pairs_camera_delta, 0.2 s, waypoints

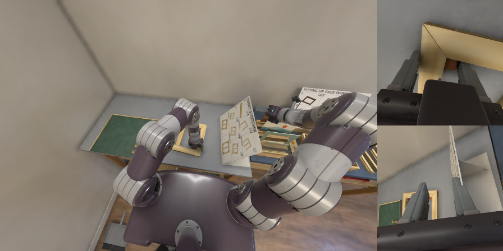R 400 -82 695, -28 -27 92, 86 35 36, 40. L 62 168 924, 13 58 80, -95 -14 26, 65. Base. Camera 879, 0 -56 -83

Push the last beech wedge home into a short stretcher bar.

R: position x=+0 y=+0 z=+0 | L: position x=+1 y=+0 z=+0 rotation rx=-0.1 ry=+0.1 rz=+0.0 grip=+13 | base forward=+0 left=+0 turn_left=+0.0
